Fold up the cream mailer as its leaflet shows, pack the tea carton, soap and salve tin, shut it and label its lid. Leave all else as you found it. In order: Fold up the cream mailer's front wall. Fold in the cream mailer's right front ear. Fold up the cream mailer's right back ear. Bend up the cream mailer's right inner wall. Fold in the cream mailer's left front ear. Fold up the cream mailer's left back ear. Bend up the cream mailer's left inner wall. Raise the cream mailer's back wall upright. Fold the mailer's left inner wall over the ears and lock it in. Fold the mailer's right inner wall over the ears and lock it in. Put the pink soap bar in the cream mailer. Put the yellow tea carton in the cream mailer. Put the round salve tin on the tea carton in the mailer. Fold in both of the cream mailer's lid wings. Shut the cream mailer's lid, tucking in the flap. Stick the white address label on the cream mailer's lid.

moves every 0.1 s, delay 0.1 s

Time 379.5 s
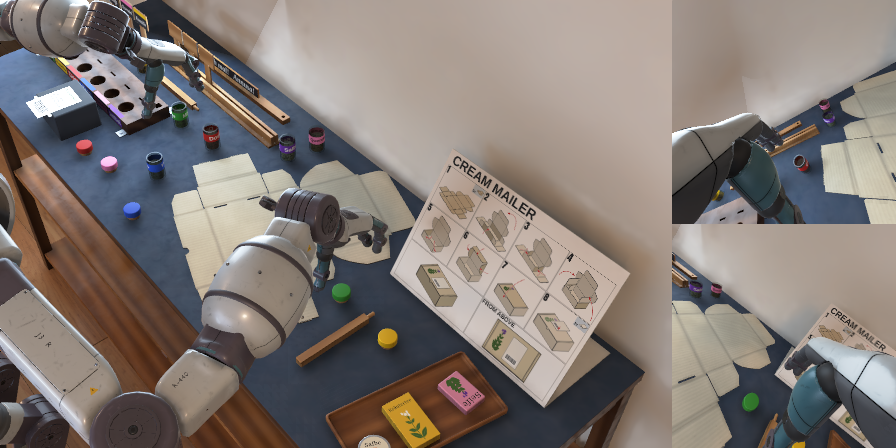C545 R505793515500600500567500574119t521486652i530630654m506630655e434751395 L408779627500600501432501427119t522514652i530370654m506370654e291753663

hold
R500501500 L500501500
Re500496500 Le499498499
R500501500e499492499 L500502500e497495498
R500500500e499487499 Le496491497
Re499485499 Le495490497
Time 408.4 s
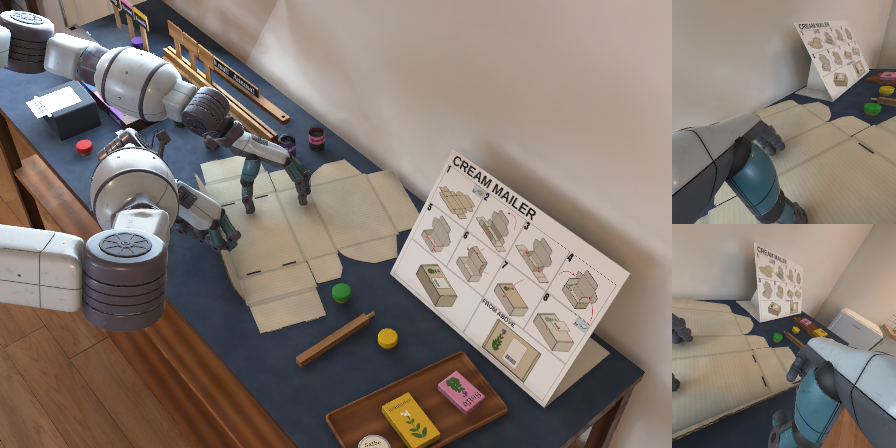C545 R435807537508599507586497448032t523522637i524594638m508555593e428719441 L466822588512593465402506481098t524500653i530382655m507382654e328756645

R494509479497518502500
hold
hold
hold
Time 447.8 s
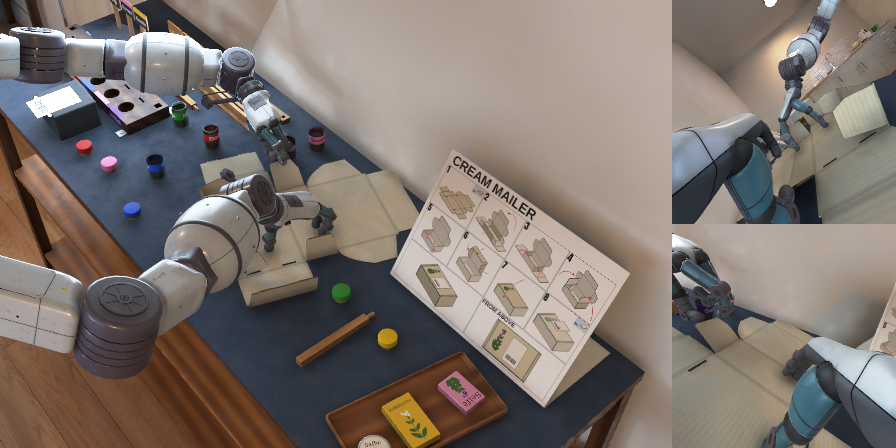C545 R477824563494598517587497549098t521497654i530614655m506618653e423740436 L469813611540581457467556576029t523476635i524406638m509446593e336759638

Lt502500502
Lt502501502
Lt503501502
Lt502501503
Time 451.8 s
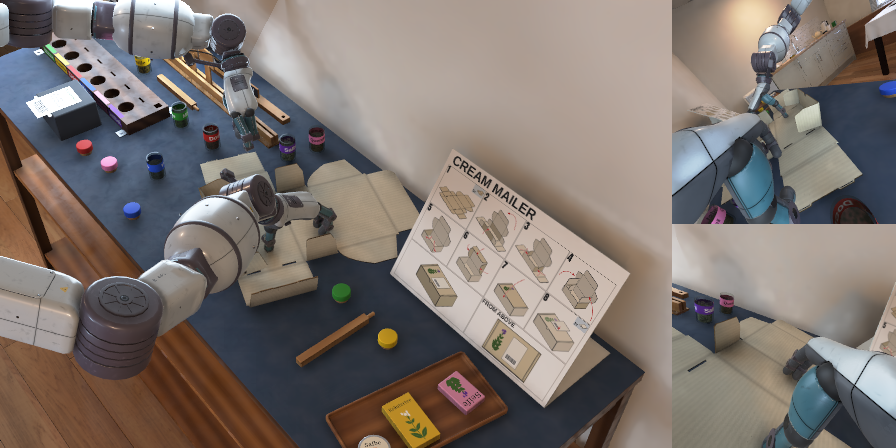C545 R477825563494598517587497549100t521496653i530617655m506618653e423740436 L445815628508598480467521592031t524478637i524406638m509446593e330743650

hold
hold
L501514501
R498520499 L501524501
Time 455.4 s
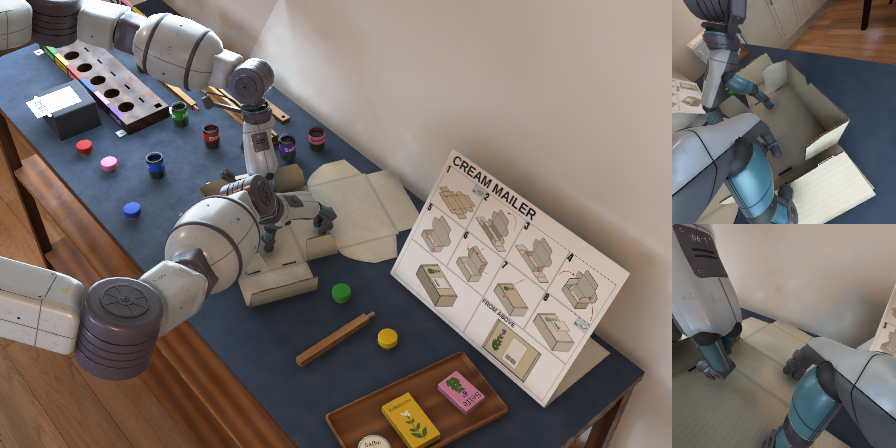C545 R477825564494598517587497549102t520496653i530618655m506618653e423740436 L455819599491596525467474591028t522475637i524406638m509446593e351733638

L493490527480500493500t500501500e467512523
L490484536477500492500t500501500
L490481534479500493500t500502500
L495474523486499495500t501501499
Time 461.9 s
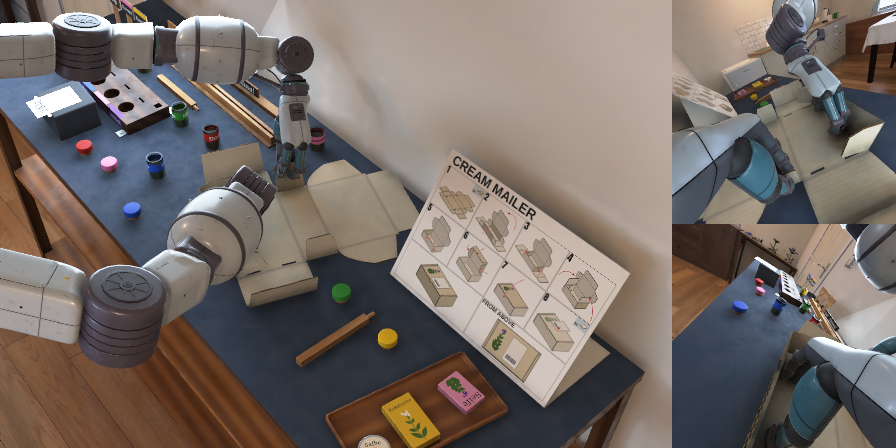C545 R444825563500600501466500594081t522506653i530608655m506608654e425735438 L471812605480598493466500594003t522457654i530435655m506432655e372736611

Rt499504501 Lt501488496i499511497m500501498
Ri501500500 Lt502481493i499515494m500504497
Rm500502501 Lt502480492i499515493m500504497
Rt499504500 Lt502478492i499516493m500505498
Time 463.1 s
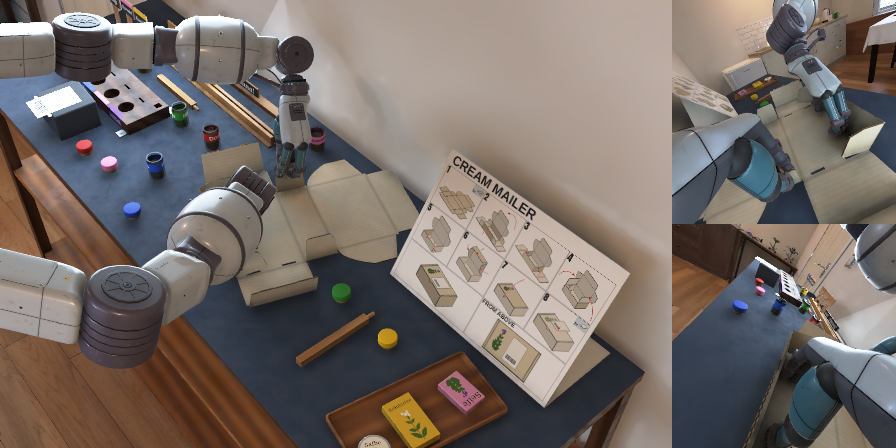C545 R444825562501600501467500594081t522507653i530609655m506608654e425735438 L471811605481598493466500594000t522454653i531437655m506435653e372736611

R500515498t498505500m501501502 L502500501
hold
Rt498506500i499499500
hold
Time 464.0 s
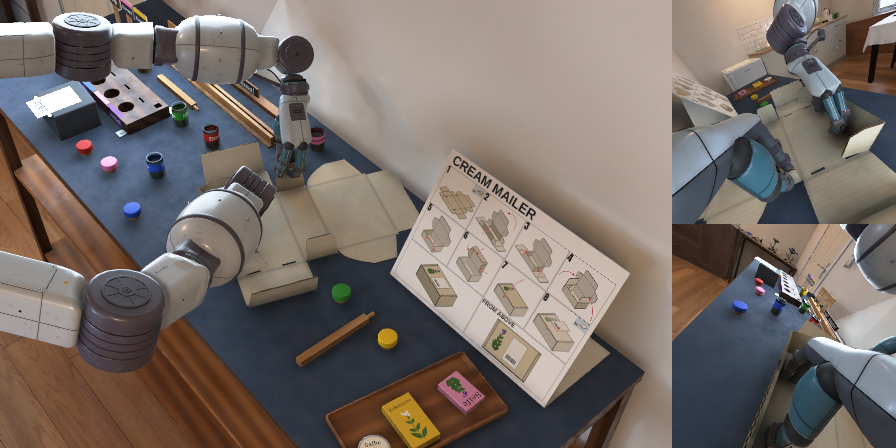C545 R444825562501600501467499594080t522507653i529608655m506608655e424738437 L471811605481598493466500594000t522454653i531437655m506435654e372736611

Re485539497
R500515498m500501501e483540498
Rt497506499e482540499
Re482539501 Li501516493
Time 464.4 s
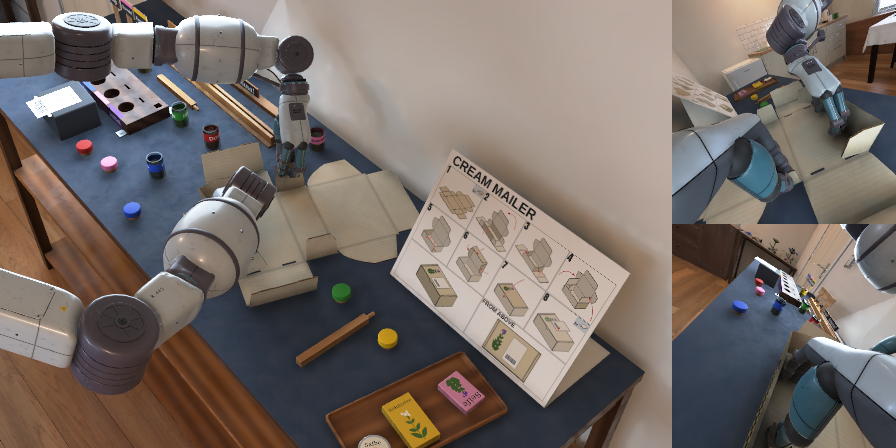C545 R444825562500600501467499594080t522508653i530608655m506609655e419751435 L471811605480598493466500594000t521455653i527438655m506435653e372736611

Re481538503
R500515499e481537505
Rm500499501e480536506
R500515498t497505501e479535507
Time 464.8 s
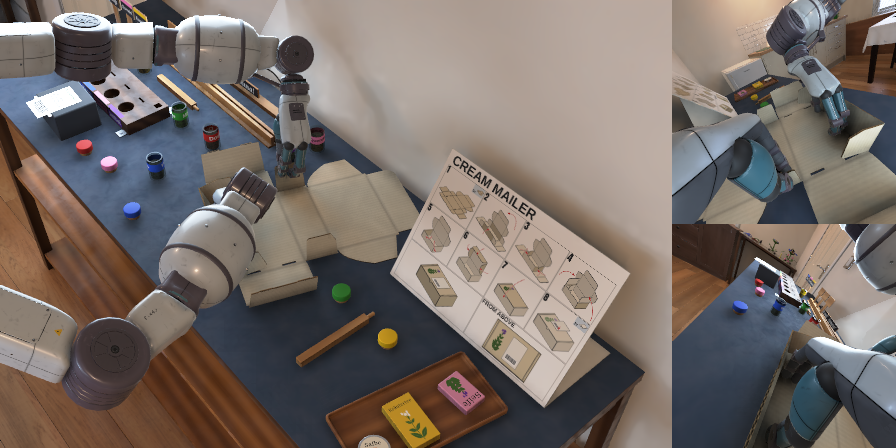C545 R444825562500600501466499594080t521508652i530608655m506610655e413764436 L471811605480598493466500594000t521455653i527437655m506435653e372736611

Re484526506
Rm501498500
R501516499
hold
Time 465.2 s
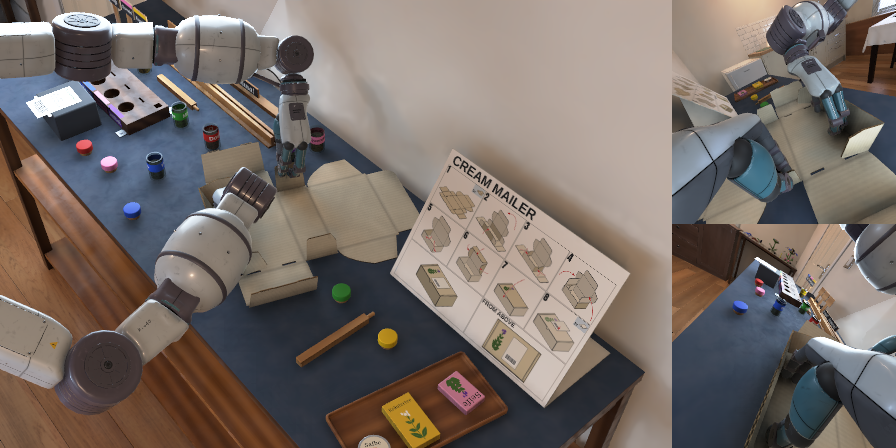C545 R444825562500600501467499594079t521509653i530608655m505610655e408772438 L471811605480598493466500594000t521455653i526437655m506435653e372736611

Rm501497501
Rt497504501
L501500501502500496500e487497523
Rm501496501 L499499500503500492500
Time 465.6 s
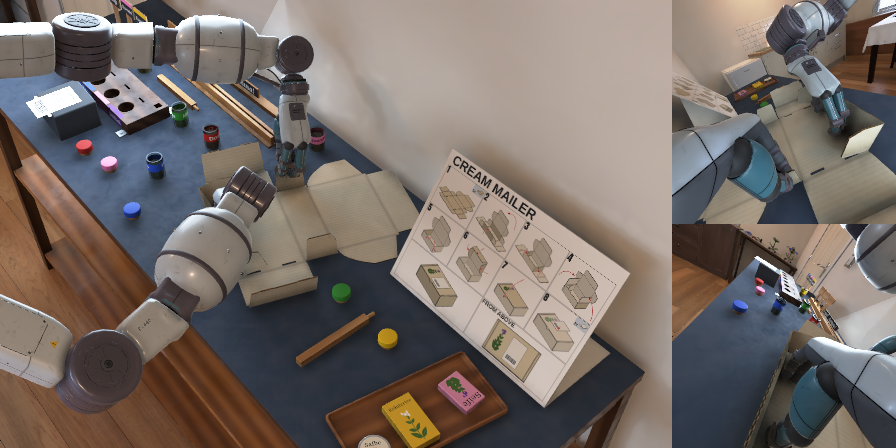C545 R444825563501600501467500594079t522509654i530608655m506610654e408772439 L471811605481598493466500594000t521455653i526437655m506435653e372736611

R500516498t497503500 L496498501504500489500
L495499499504500487500
Rt497503499m500496500 L493497497505500484500
L490497496506500481500
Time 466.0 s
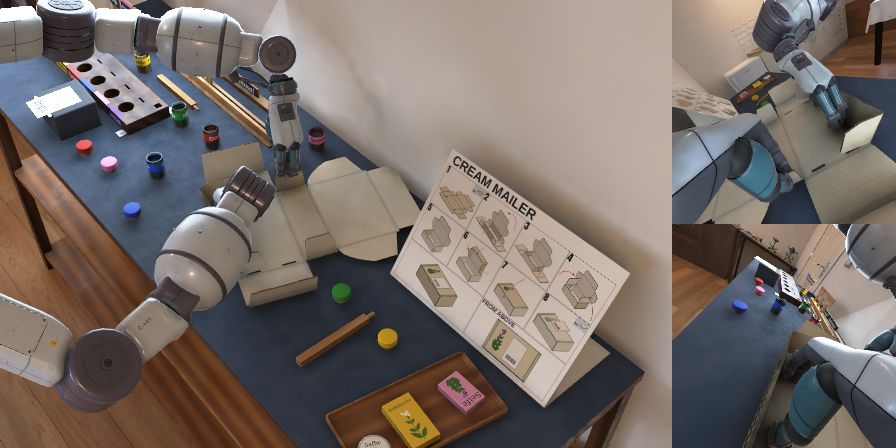C545 R444825563501600501467500594080t522508654i530608655m506609655e408772439 L469811604496600499466499594000t520455653i526437655m506435653e360736628

L488498496507500479500e453498545
Rt497503500m500495501 L486500496507500479500e455498539
L484502494506501481500e458499532
Rt497503500 L482503493504501484500
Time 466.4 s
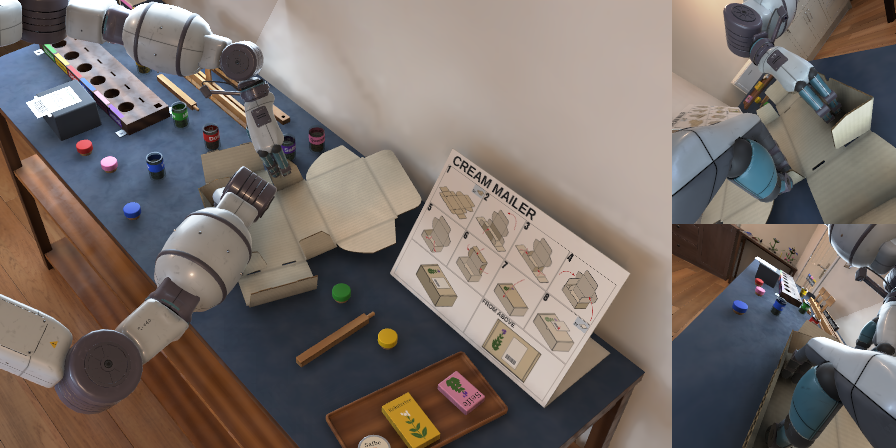C545 R444825563501600501466499594080t521508653i530608655m506609654e408772439 L465810602524597510466499594000t520455653i526437655m506435653e342735644

L479506491503500489500t503478492m501502499
L478509491502500494500
L479512491
R503512497t497502501i500502500m499497501 L482514493500501499500
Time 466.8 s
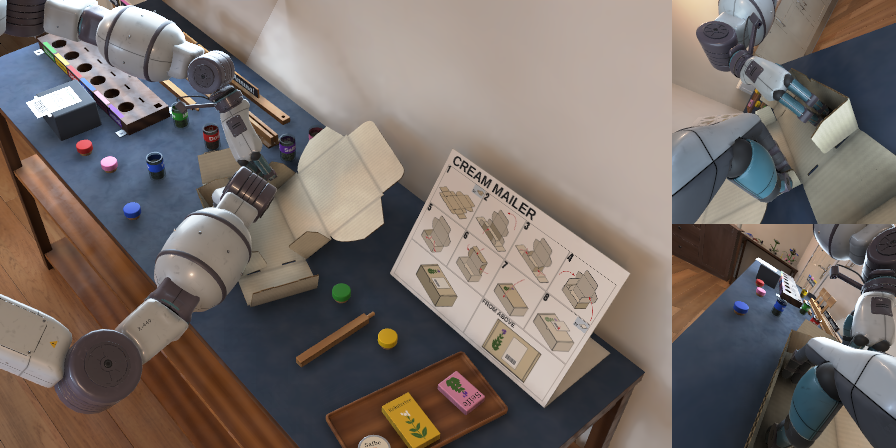C545 R444825563500600501466499594080t521507653i530608655m507609655e408772439 L458812599537592514466499594000t519454653i526437655m506435653e330736652

R503500496t497501501m499498501 L488513495
R504484493502504503500 L493511497
R508461487505516510500t499498500m499498500 L496508498
R511446479508527516500t502498500m500502499 L495511498t505480493i503518493m500503499
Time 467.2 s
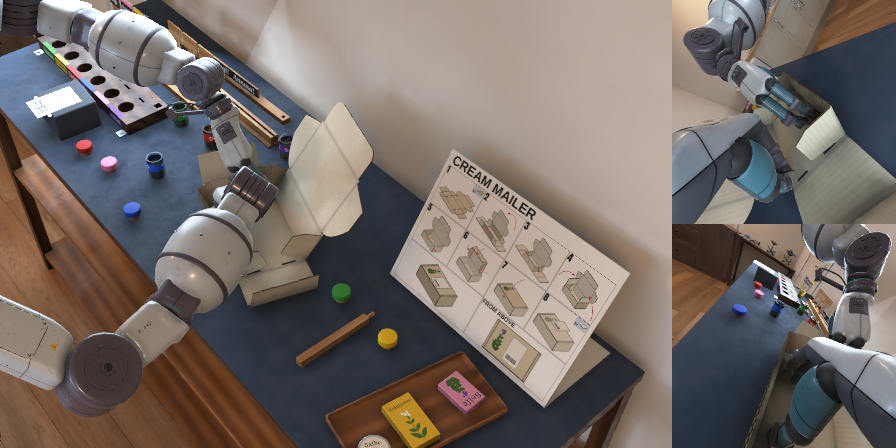C545 R445821561497600502470497595079t519508654i530609655m506607655e408772437 L454814598539591514467500594000t519454653i526437655m506435653e325737655

R513450471510532520500t503498500m500503499 L491518497500500501500e497504500
R515462467510533521500 L489523496e496505500
R518477462511534522500 L492518497t504479492i494514494
R520488458511535523500e474505446
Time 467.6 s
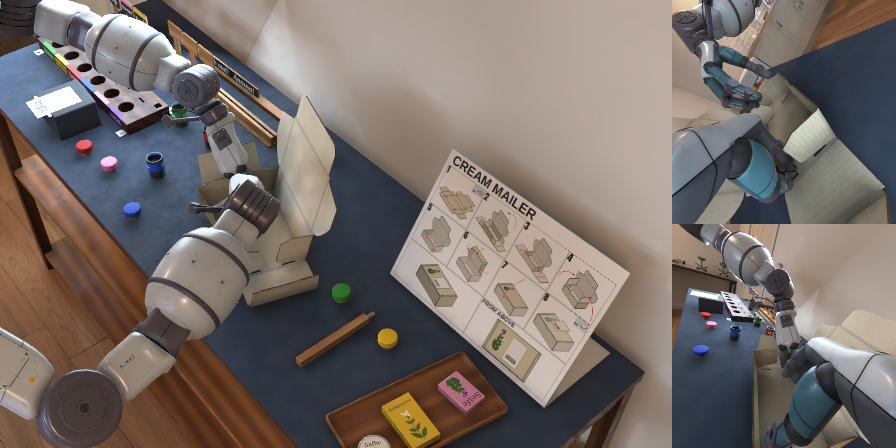C545 R449801550476595521516483597082t521507654i530609655m506610654e404771421 L451819597539591514466500594000t520455653i536438655m506435653e324738655

R521499456511535523500e470506448
R524504458511535522500e469505454 Lt507480493i497517493
R526511464511535522500 L501505500500500500500
R528518470510535522500
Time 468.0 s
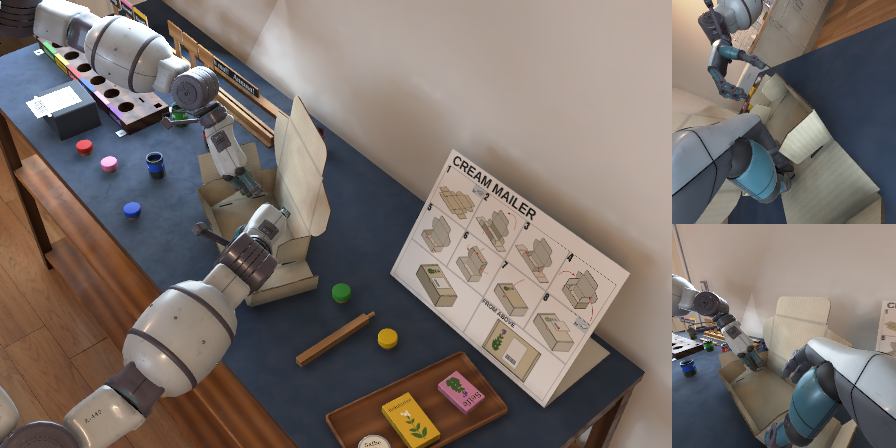C545 R458799534466580549565483574083t521507654i530609655m506610654e394773400 L451819597538591514466500594000t518453653i530436655m506434654e323738655

R530524477510536523500
R528524483509532520500 Lt509480493m500504498
R517517491506519511500
R507507498502507503500
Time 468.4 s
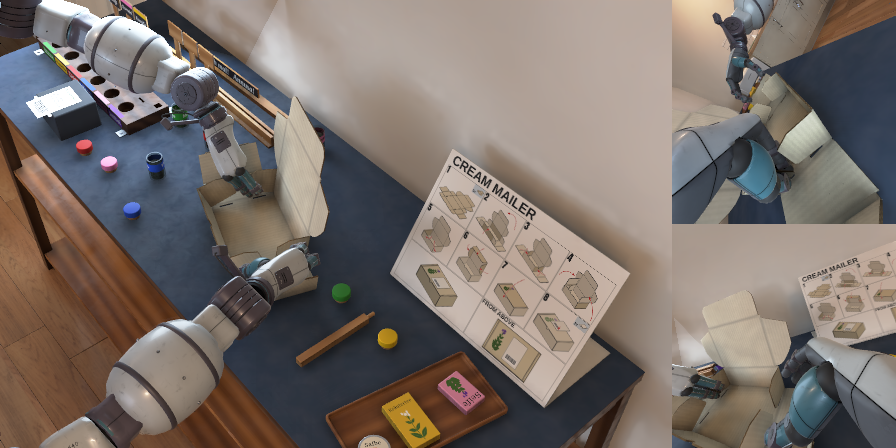C545 R469807527472562573593499536083t521507654i530609655m506610654e384777392 L451820597539591514466500594000t518453653i530437655m506434654e323738655

R501502501500502500500
hold
R500502500 Lt510480493
hold
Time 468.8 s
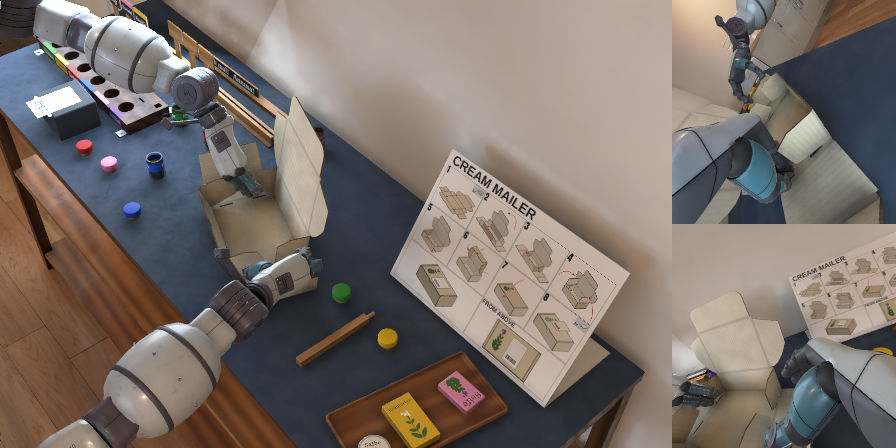C545 R470807527474562574594500533083t521507654i530609655m506610654e383778392 L451820597539591514466500594000t519454653i530437655m506434654e323738655

hold
R502501500
R502500500
hold
Lt511480493i499518492
hold
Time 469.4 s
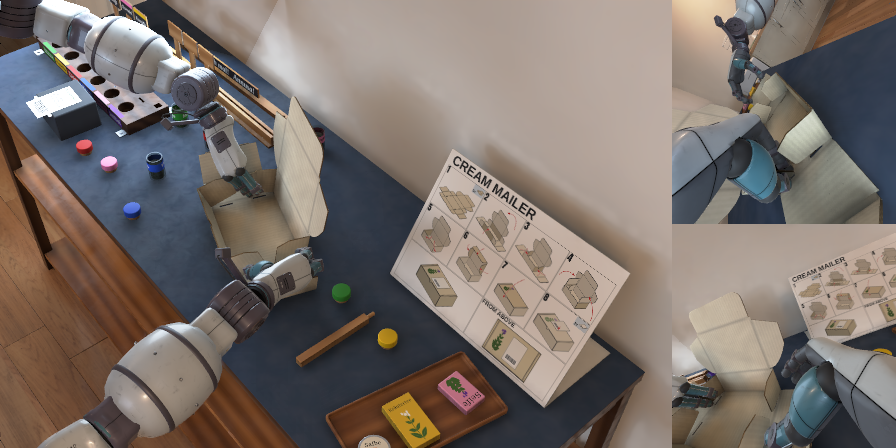C545 R470807527474562574594500533083t521507654i530609655m506610654e383778392 L451820597539591514466500594000t519454653i530437655m506434654e323738655

hold
Rt500499500i500501500
Rt500493499i500509498m500504499
Rt500478497i500526492m500517496
Rt500462488i499536485m500534488
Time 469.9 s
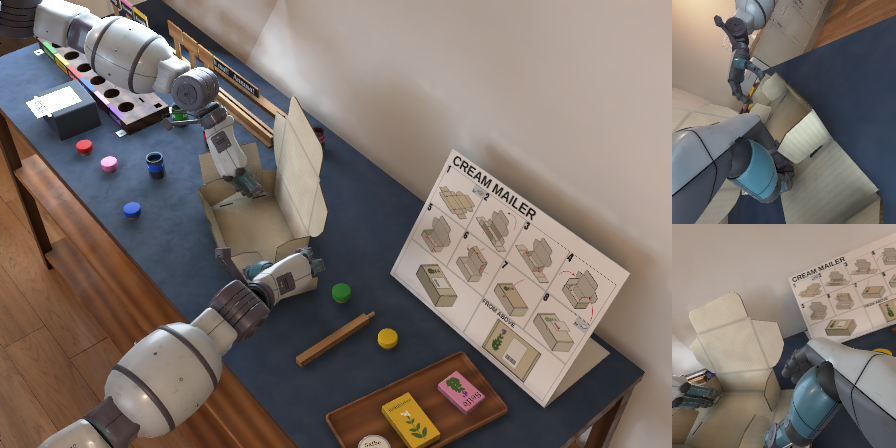C545 R470807527474562574594500533087t521505654i530612654m506611654e383778392 L451820597539591514466500594000t520454653i530437655m506435654e323738655

Rt501461481i499533483m500541481
Rt500474483m500527485
Rt499486487i500513490m500513491
Rm500507495
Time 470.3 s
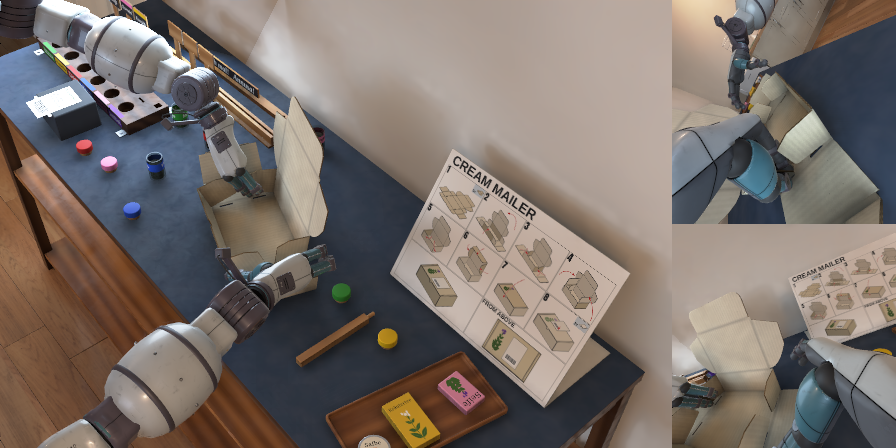C545 R470807527474562574594500533119t522463638i529652636m505654637e383778392 L451820597539591514466500594000t520454653i530437655m506435654e323738655

hold
Rt500499499 Lt511479493
R499503504
R495511516500499500500
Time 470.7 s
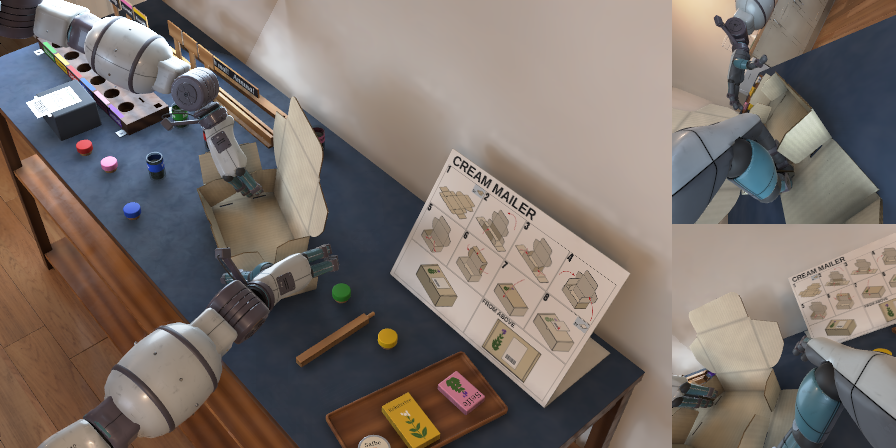C545 R470807527474562574594500533119t521455630i530659631m505660632e383778392 L451820597539591514466500594000t520454653i530437655m506435654e323738655

R491519527
R489522532500499500500
R490521530 L499503500
R491518526
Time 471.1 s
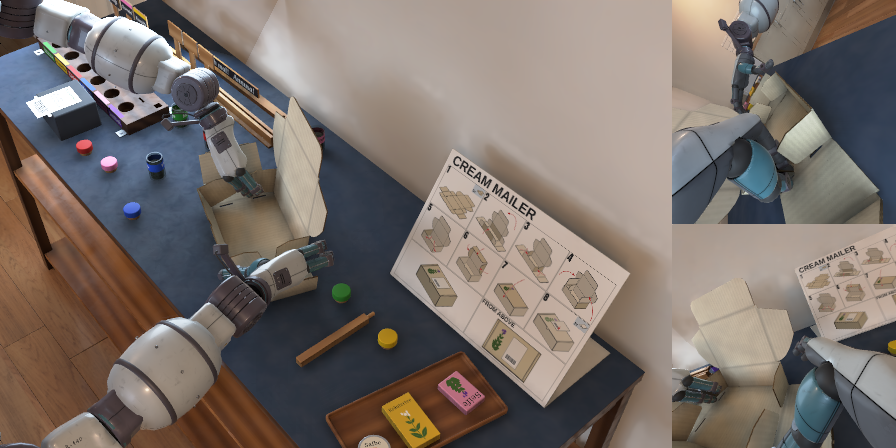C545 R467813535473562574594500534119t521455630i530659630m505660632e383783398 L451820597539591514466500594000t521454653i530437655m506435653e323738655

R492517523
R493515521500500500500
R494513518
R497507511
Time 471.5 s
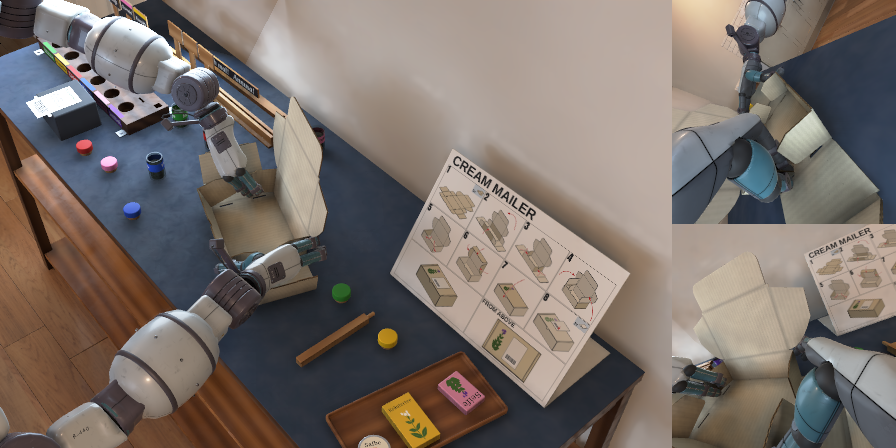C545 R463820545473561574594500535119t521455630i529659630m505660632e382788406 L451820597539591514466500594000t521454653i530437655m506435653e323738655

hold
Rt501501500
Rt501503502i501498503m500497503
Rt501506504i500495505m500494505
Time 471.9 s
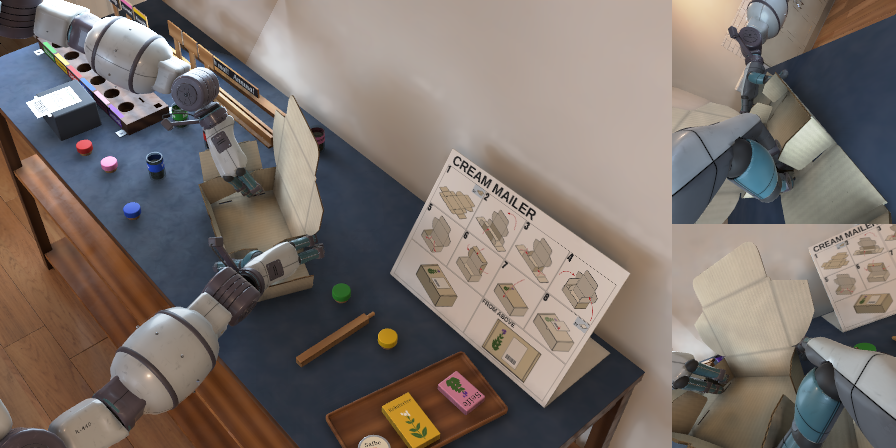C545 R462822548472561574594500535119t521455630i529659630m505660632e382789408 L451820597539591514466500594000t522454653i530437655m506436653e323738655

Ri500495505m500494505
Ri500494505m500495505
Rt501505505i501500500m500495505
Rt500505505m500495504
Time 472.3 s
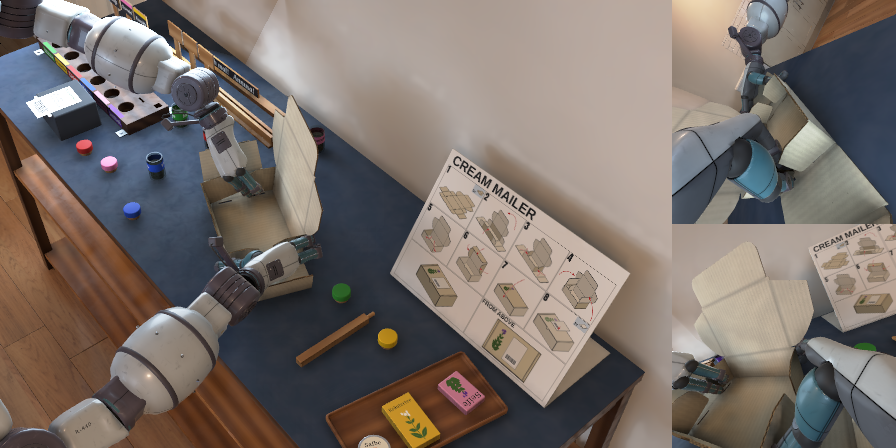C545 R462822548472561574594500535119t521458632i530655636m505654638e382789408 L451820597539591514466500594000t522454653i530437655m506436653e323738655

Rt500505506i500502498m500494504
Rt500506506m500495504 Lm500501499
Rt501507506m500495504
Rt501505504m500495504
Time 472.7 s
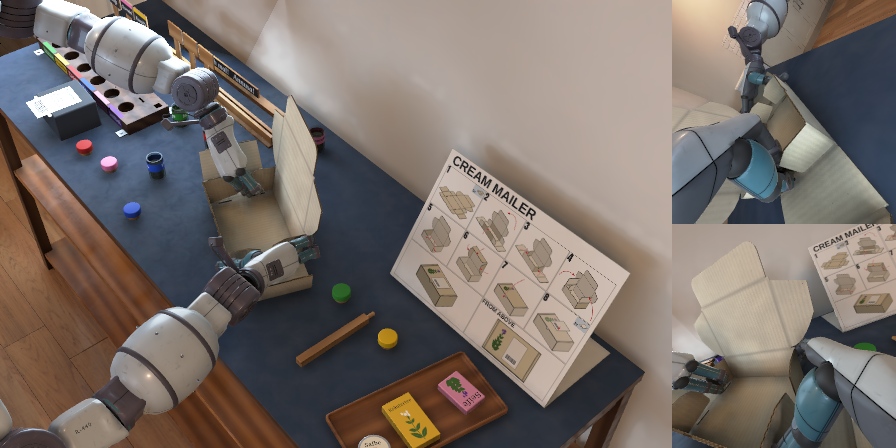C545 R462822548472561574594500535119t520461636i530656634m506647643e382789408 L451820597539591514466500594000t523454653i530437655m506436653e323738655

Rt501500499m500495503
Rt501502500i500498501m500499499
Rt501505502i500497502m500500499
Rt500507504i500496502
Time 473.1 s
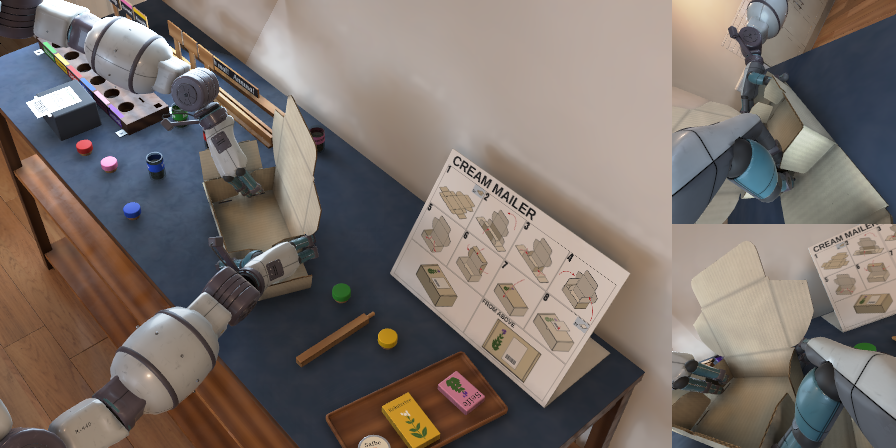C545 R462822548472561574594500535119t521462637i530656634m506643646e382789408 L451820597539591514466500594000t523454653i530437655m506436653e323738655

Rt500505503i500498501
Rt501503502m500499500
Rt501501501m500498500
hold
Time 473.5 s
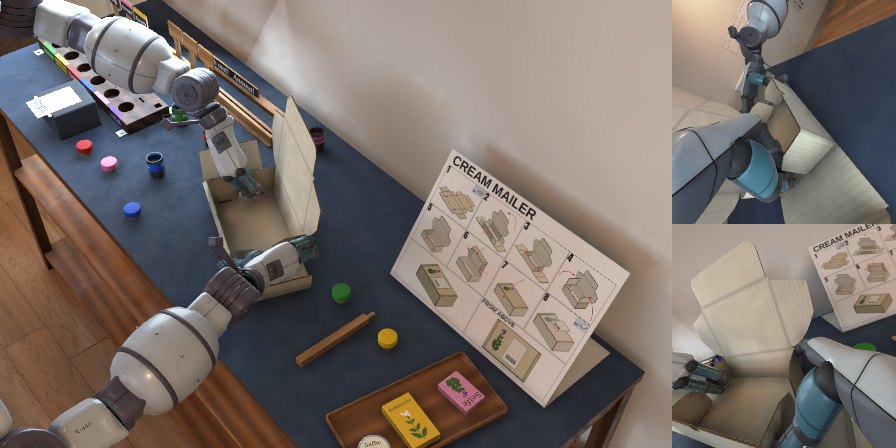C545 R462822548472561574594500535119t520466639i530653636m506644645e382789408 L451820597539591514466500594000t523454653i530437655m506436653e323738655

hold
R501501500t500501501
hold
hold
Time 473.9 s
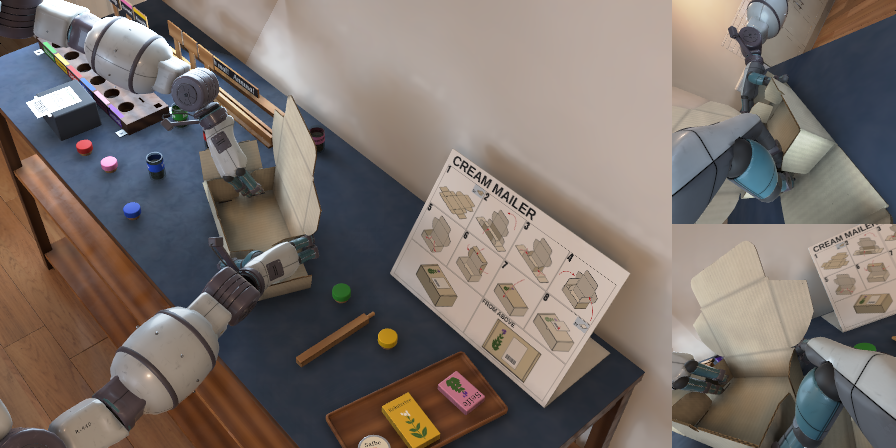C545 R463822548472561574594500535119t521466639i530653636m506643645e382789408 L451820597539591514466500594000t523454653i530437655m506436653e323738655

R501500500
hold
hold
Lt507479492m500501500
Rm501500501
hold
hold
Rt501502501m500499500
Ri500499501
R500500501
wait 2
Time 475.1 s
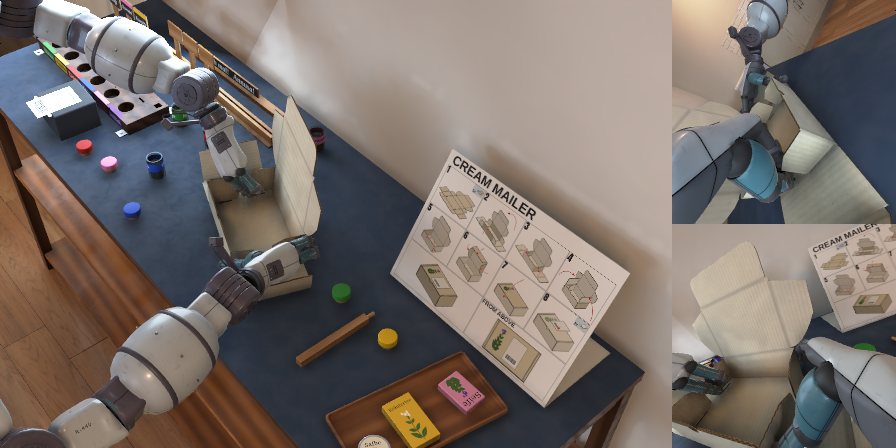C545 R463822548473561574594500535119t521466639i530652637m506643646e382789408 L451820597539591514466500594000t523454653i530437655m506435653e323738655

L499504500i499519492
L498505501
L498505502t507478492i501520491
L498505502
L498506502
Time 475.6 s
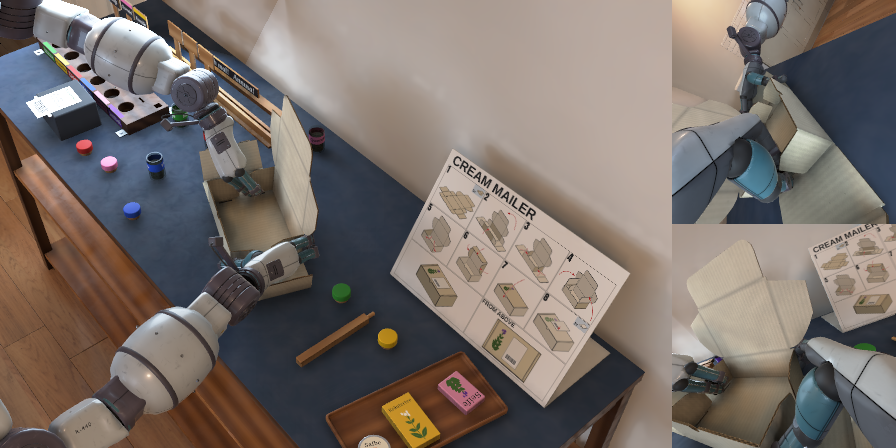C545 R463822548473561574594500535119t521466640i530652637m506643646e382789408 L450821597539591514466500594000t522454653i525437655m506435653e323739655

L498506502
L498505502
Lt507479493i503521491
hold
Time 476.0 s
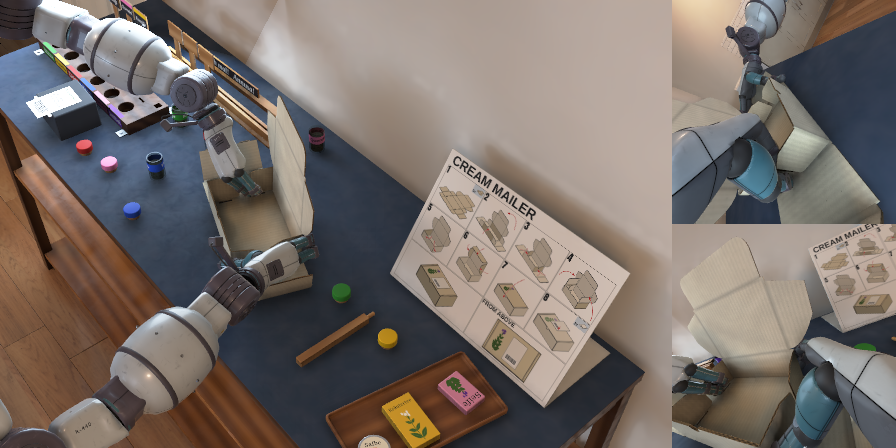C545 R463822548473561574594500535119t521466640i530652637m506643646e382789408 L450821598539591514466500594000t522454653i526437655m506435653e322739655

hold
Lt504479492i499519491
hold
hold
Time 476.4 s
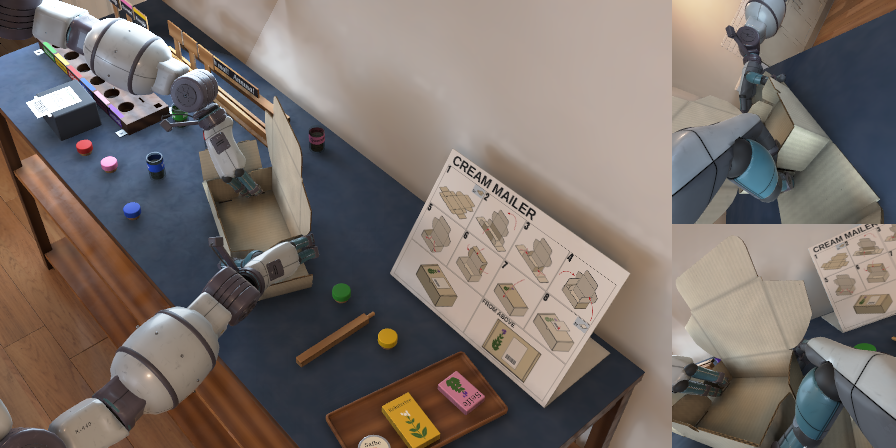C545 R463822548473561574594500535119t521466640i530652637m506643646e382789408 L450822598539591514466500594000t523454653i529437655m506435654e322739655

hold
R499500501
Rt501499499i500502499m500504497 L499504501
R498500501t501496496i500503498m500510492
Rt501497498i500501500m500500501 Lt504480493i501520491
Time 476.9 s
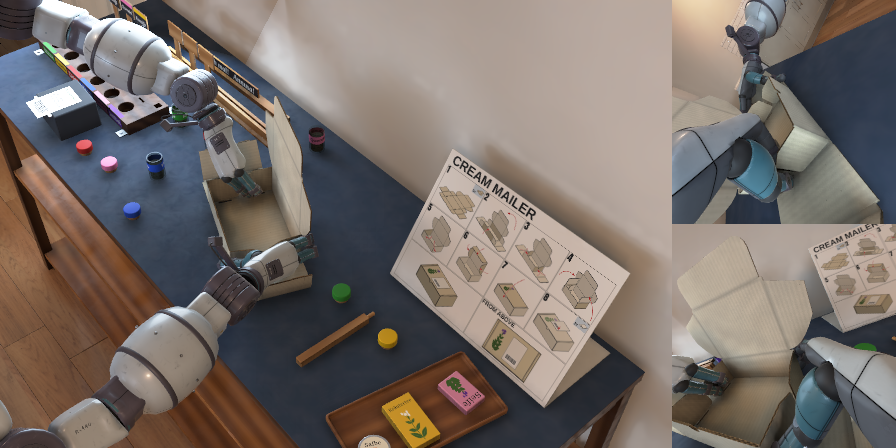C545 R462821548473561574594499535119t521466639i530652637m506644645e382789408 L450822598539591514466500594000t523454653i528437655m506435654e322739655

R498501502i500497504 L499504501
Rt501500500m500496504
R499501502i500495505m500496503 Lt503480493i499518492
Ri500493505m500495504
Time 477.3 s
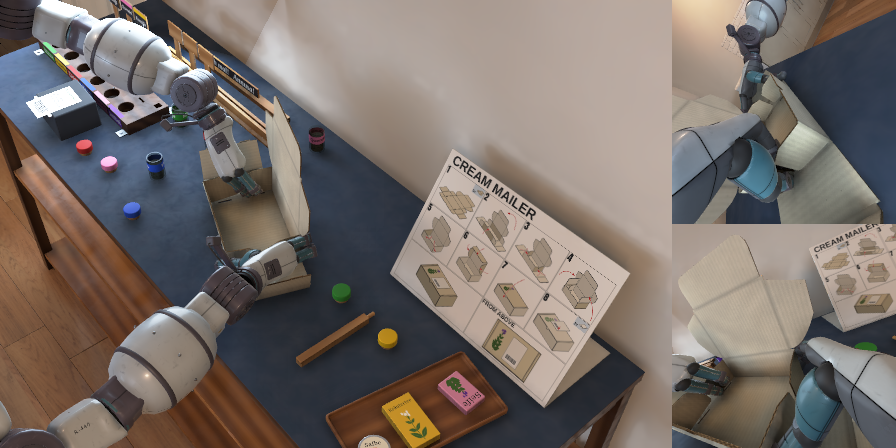C545 R462822548473561574594499535119t521462637i529651639m506645646e382790408 L450822598539591514466500594000t523454653i530437655m506434654e322739655

Ri501498501m500495504 Li501520491
Rm500494503
Rm500494504
Rt500504502i500496502m500498500
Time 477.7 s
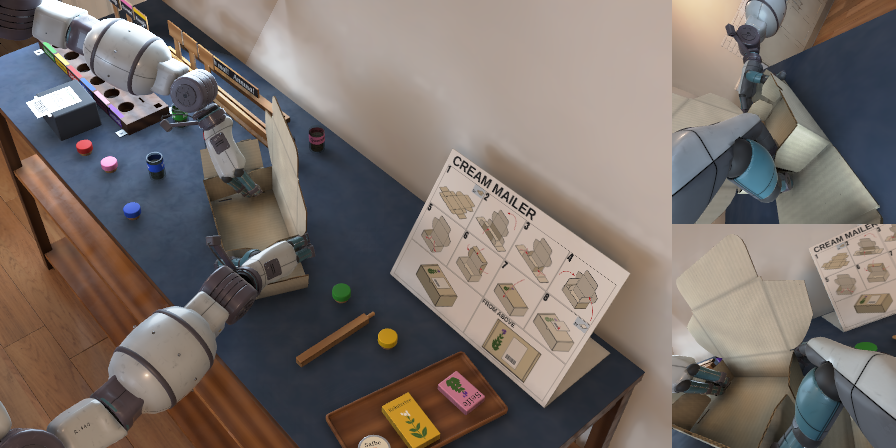C545 R462822548473561574594500535119t521462636i530648641m506640650e382790408 L450822598539591514466500594000t522454653i527437655m506434654e322739655

Rt501510506i500491505m500497500
Rt501515509i499487506m500495500
Rt500514507m500493501
Rt500511505i500489505m500490503 Lt503481493i501519492
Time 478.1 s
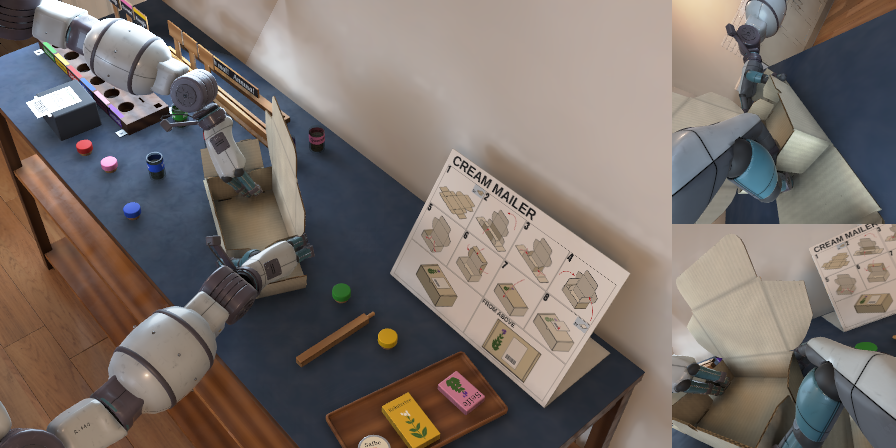C545 R462822548473561574594500535119t521469641i530642645m506637650e382790408 L450822598539591514466500594000t522454653i528437655m506434654e322739655

Rt500513506i500488505m500489503
Rm500488503
Lt501480493i500517492
Rt499511504
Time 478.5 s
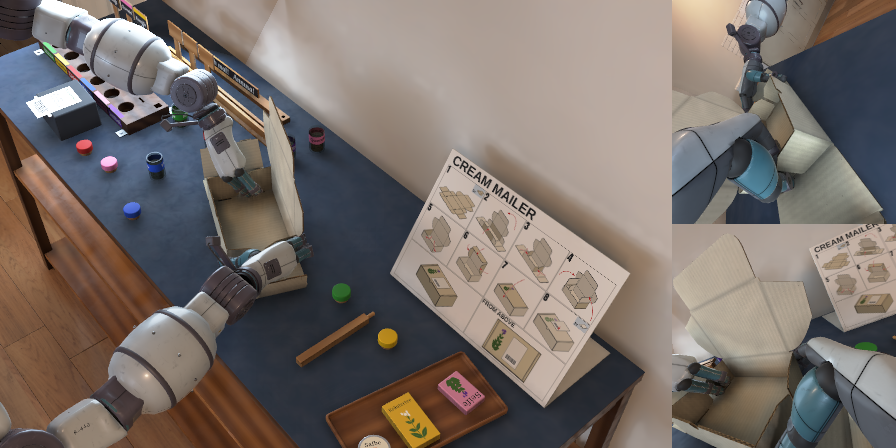C545 R461821548473561574594499535119t522472644i530641645m506637651e382790408 L450822598539591514466501594000t524455653i529438655m506435653e322739655

R502501501 L499504499
R509501498 L506504497t499479492i499516493
R517501495t499510503 L514504494
R522501493e511492501 L521504491
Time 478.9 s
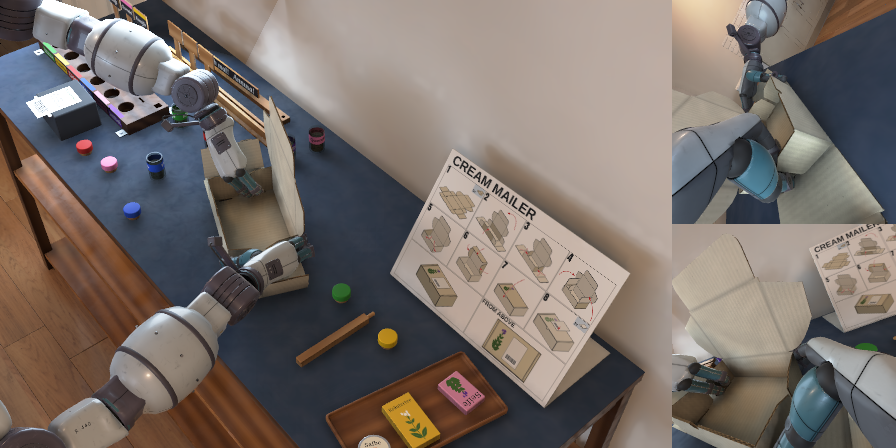C545 R463821548472561574593499536119t522472644i530640646m506637652e382789408 L451822598539591513466501594000t523455653i529438654m506435653e323740655

R521501492e510492501 L521504491
R514501495t498508502m500487502 L513504494
hold
hold
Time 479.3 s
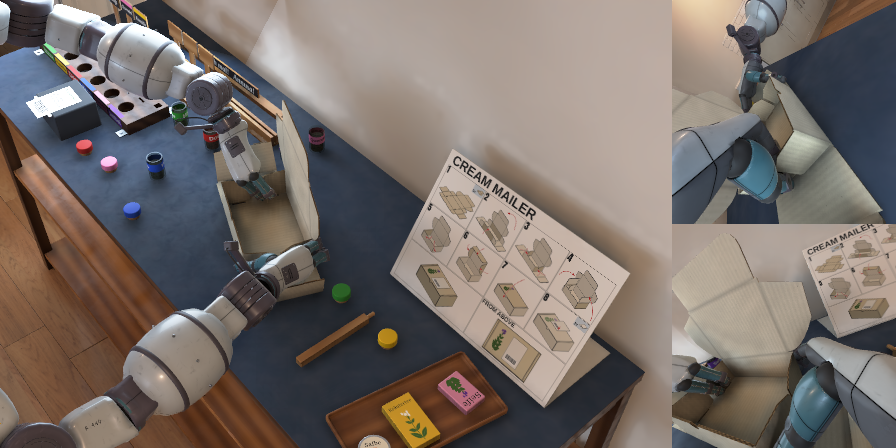C545 R470822545472561574593499535119t522472644i530640646m506637651e386786409 L458822595539591513466500594000t523456653i528438654m506436653e329741651

hold
L500502499t500484495i501513495
L500500499t500494499i501504499m500501500
L499495499t500501500i500499500m500499500
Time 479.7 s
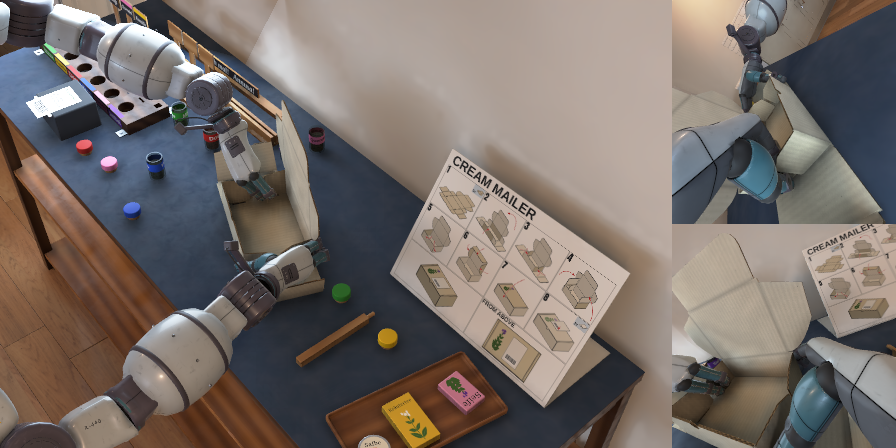C545 R470821545472561574594499535119t521473644i530640646m506637651e386787409 L458822595539591513466501594000t523456654i528438654m506436653e330741651

Rt498506502m500486503 L497487499500501501500t500499500i499500500m500499500
L492472501495501502500t500499499i499500500e492489508
L487462506490502503500i500500499m500499500e485489512
R499501500 L485463517487503504500t500501499i500494501m500497500
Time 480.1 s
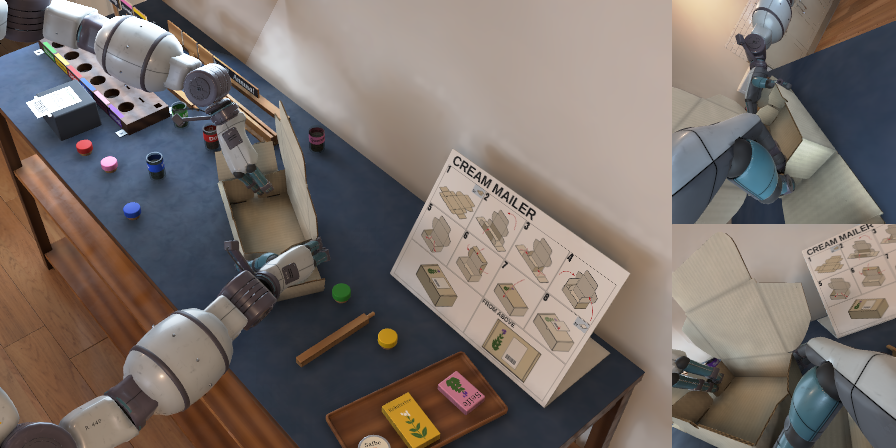C545 R470821545473561574594499535119t522472644i530638647m507636652e386787409 L456814595537592509467504594002t523457654i527436655m506434653e328739652

L485472528485503505500t500506500i500499497m500493500
L488481543483503505500t499508500i500484501m500489501
L489490555481504506500t499509500i501483501m500488501e489513501
L490497564481504506500t499505500i502485501e498513496
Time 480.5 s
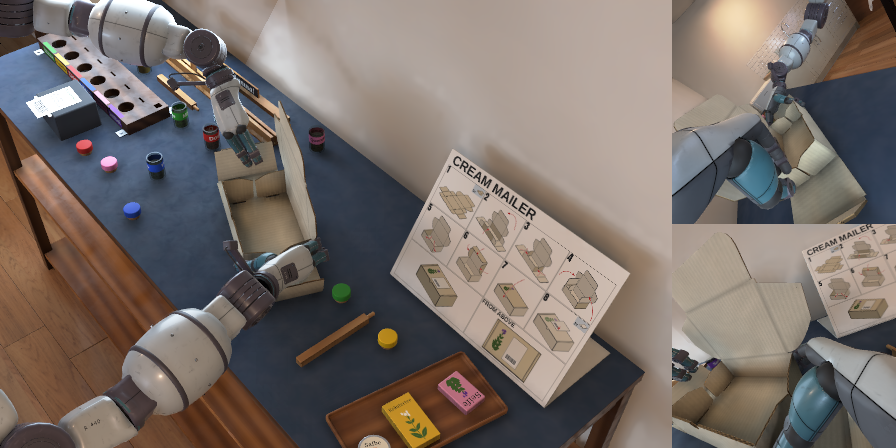C545 R470821545473561574594499535119t522472644i530638647m507636652e386787409 L450803607532594488471522593016t522464653i527429654m506425654e320739656

L491499563482503506500t499501500e507511493
Ri500490504m500485502 L494500542488502504500t500498500
Lm500499500
Lt500499500
